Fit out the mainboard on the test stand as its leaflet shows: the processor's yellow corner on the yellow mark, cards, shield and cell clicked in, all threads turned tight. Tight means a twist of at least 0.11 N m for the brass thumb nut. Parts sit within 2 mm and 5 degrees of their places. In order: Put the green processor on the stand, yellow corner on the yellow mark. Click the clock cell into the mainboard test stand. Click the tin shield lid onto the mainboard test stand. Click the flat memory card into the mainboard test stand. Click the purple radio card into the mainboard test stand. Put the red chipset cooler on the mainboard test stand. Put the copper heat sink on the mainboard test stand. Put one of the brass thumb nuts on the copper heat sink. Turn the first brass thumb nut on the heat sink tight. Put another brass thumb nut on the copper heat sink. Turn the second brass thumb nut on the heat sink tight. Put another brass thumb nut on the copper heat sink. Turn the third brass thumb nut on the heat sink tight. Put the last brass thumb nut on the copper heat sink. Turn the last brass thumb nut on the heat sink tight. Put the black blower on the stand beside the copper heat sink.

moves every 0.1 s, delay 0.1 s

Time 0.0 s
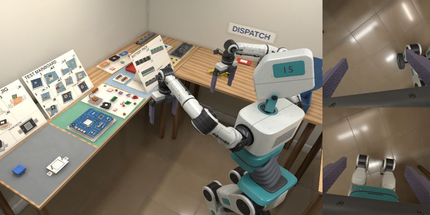C539 R600716568500600500582500557128e673663578 L516725507500600500582500557128e555670444

hold
R500498500 L500498500
R500494500e500494500 L500494500e500494500
R500488500e500487500 L500488500e500487500
R500483500e500482500 L500483500e500482500
R500478500e500480500 L500478500e500480500
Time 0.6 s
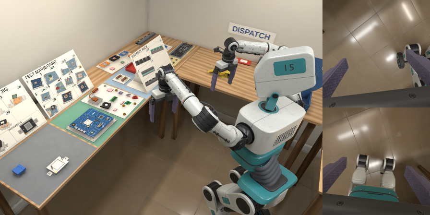C539 R600711568500600500582500557128e673658578 L516720507500600500582500557128e555665444

R500474500e499479499 L500473500e501478501
R500476500e500479499 L500476500e501478501
R500480500e500479500 L500480500e500480500
R500481500e500480500 L500481500e500480500
R500480500e500480500 L500480500e500480500
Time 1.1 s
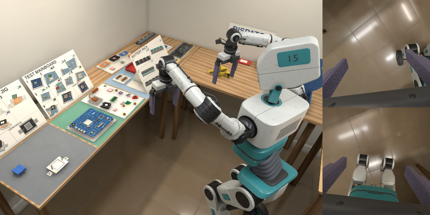C539 R600698568500600500582500557128e673647578 L516707507500600500582500557128e555653444

R500479500e500480500 L500480500e500480500
R500479500e500480500 L500480500e500480500
R500481500e500480500 L500481500e500480500
R500482500e500480500 L500481500e500480500
R500480500e500480500 L500480500e500480500
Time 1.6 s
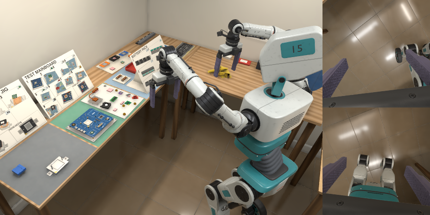C539 R600687568500600500582500557128e673636578 L516696507500600500582500557128e555642444

R500480500e500480500 L500480500e500480500
R500481500e500480500 L500481500e500481500
R500481500e500481500 L500481500e500481500
R500481500e500481500 L500481500e500481500
R500483500e500481501 L500483500e499481499
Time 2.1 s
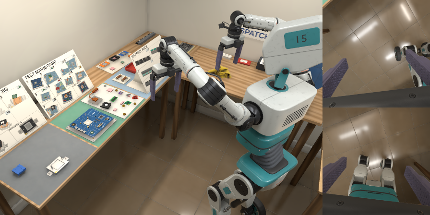C539 R600676568500600500582500557128e673625578 L516685507500600500582500557128e555631444

R500487500e501481502 L500487500e498482498
R500492500e500488502 L500492500e499489499
Re500496500
L500500500
hold
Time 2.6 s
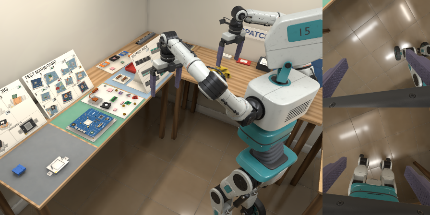C539 R600672568500600500582500557128e673619578 L516682507500600500582500557128e555626444

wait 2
B501500503
B504500509
B508500516
B512500523
R499500500 B515500529
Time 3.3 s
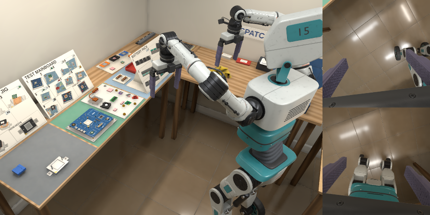C539 R596672567500600500580500560128e667619581 L514681503500600500580500560128e556626441

R499500500 B517501535
L500500499 B520501542
B523501548
B526501553
R499500500 B529502558
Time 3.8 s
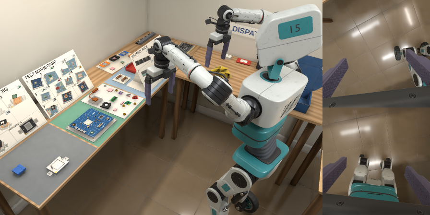C539 R579672565500600500570500571128e645620591 L508681489500600500570500571128e559626434

B531502562
L499500499 B533502567
L500500499 B534502571
B536502574
R500500499 B537503576
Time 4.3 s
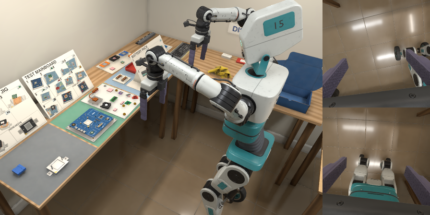C539 R551672556500600500549500587128e608620597 L502681464500600500550500587128e566626423

B539503579
B540503581
L500500499 B540503582
B540503583
B540503583
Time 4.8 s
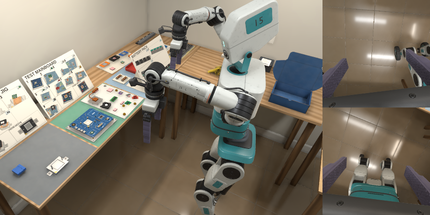C539 R523672536500600500520500598128e564620592 L504681433500600500521500598128e578626414

B540503582
B539503581
B539503579
B538503577
B536502574
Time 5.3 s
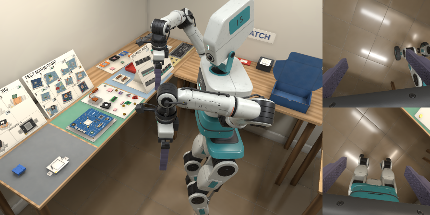C539 R502672507500600500489500599128e524620574 L516681404500600500489500599128e592626409

B534502571
B533502567
B531502563
B528502558
L500500501 B526501553
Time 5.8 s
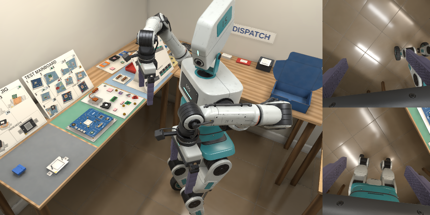C539 R492672480500600500464500593128e497620551 L532681384500600500464500593128e604626408

R501500501 B523501548
B520501542
B517501535
L500500500 B515500529
B512500523
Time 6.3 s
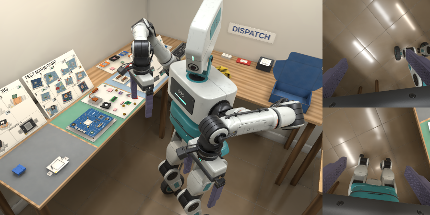C539 R490672462500600500449500586128e483620534 L545681374500600500449500586128e611626409

R499500501 L499499500 B508500517
L499499500 B504500510
hold
hold
hold
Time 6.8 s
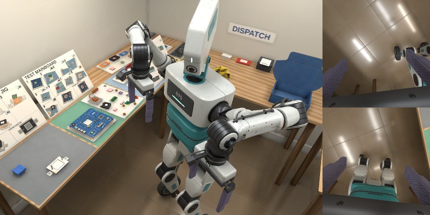C539 R490672457500600500445500584128e481620530 L549681372500600500445500584128e612626409

hold
hold
hold
R497500501
R493501502499501499500
R489502503499501498500
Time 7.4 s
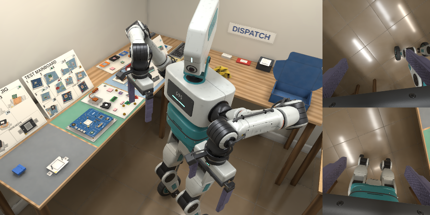C539 R488672458501600499446501584128e479620531 L549681371500600500445500584128e612626409

R486502504498502498500
R482503506498502498500e483507511
R478505508498503497500e479510513
R475506509497503496500e478511516
R472508511497504496500e477512519
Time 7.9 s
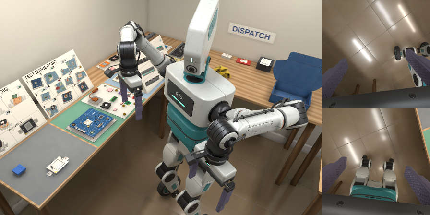C539 R478675462506600494450508586128e470624538 L548681372500600500445500584128e612626409

R469511513497505496500e476515521
R467514515497505496500e475518524
R464516518496505496500e475521528
R463520521496506496500e476524531
R463524525497507496500e477527533
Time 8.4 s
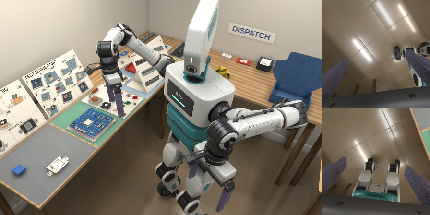C539 R459683472513598486460518590128e457635554 L548681372500600500445500584128e612626409

R463527527497508496500e479529536
R463530530497509496500e482532538
R465534534497509496500e487533541
R467537538497510496500e491534543
R470539542498511496500e496534544
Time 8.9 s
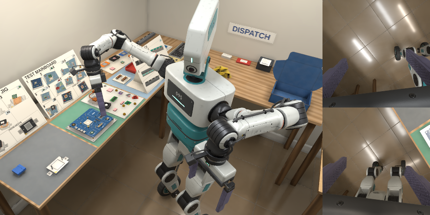C539 R440701490517596477477527594128e449653576 L548681372500600500445500584128e612626409

R474541544499511497500e502534545
R478542547500511498500e507534545
R482542550500511498500e513532546
R486543553501511499500e519529546
R491542554502512499500e523527543
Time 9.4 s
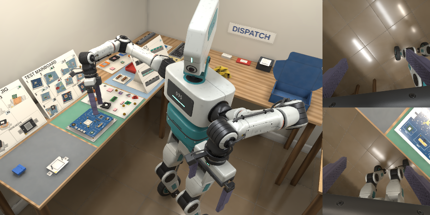C539 R430724518516595472499529596128e456671602 L548681372500600500445500584128e612626409

R495540555502512500500e528524542
R500538557503511500500e533520540
R505535557504511500500
R509532556505511500500
R511528554505511501500
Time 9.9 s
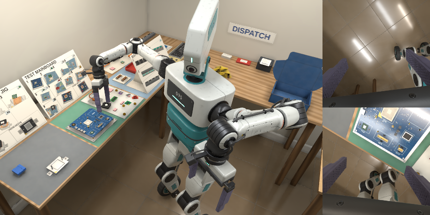C539 R432745549510596474521524595128e476682622 L548681372500600500445500584128e612626409

R514525553506510501500e540503527
R517521552507509501500e540498522
R518517549507509501500e540496519
R519514545506508501500e538495515
R519511542506507501500
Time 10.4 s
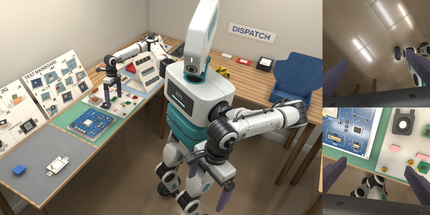C539 R441755574504598482536515592128e495682632 L548681372500600500445500584128e612626409

R519508539507506501500
R518506535507506501500
R517504531506505501500
R516502527505504501500
R513501523505503501500e519489501
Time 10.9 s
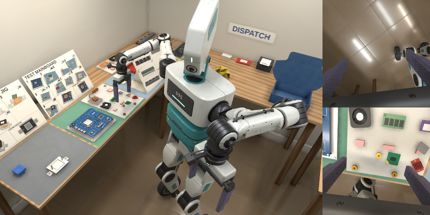C539 R453759595500600494546505588128e517678636 L548681372500600500445500584128e612626409

R511500519504503500500
R509500514503502500500
R507500510503502500500
R504500506
R502500502
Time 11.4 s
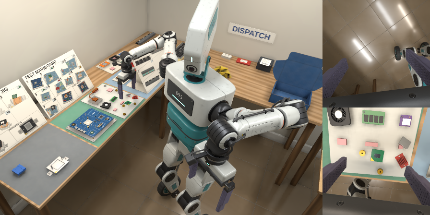C539 R458759602500600500550500587128e522674635 L549681372500600500445500584128e613626409

hold
R500500500
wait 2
R500505500
R499512500500500500460
R498523500500500500460
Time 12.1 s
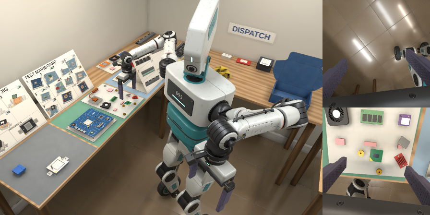C539 R458761602500600500550500587128e522674635 L549681372500600500445500584128e612626409

R499532501500500500460
R499529500
R499520500e494506500
R500510500500500501460e499505500
R500503500500500501460
